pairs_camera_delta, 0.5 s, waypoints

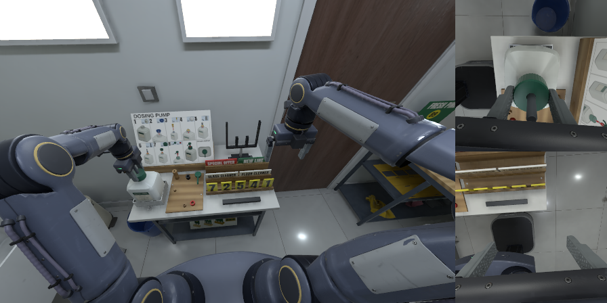R 191 16 510, 0 71 71, 99 -8 8, 110. L -401 98 680, 0 70 71, -1 -71 70, 53. Base. Camera 1553, 0 -70 -71

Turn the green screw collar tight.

R: position x=+0 y=+0 z=+0 rotation rx=+0.1 ry=+0.0 rz=+0.0 | L: position x=+0 y=+0 z=+1 rotation rx=-0.2 ry=+43.1 rz=+43.2 grip=-10 | base forward=+0 left=+0 turn_left=+0.0
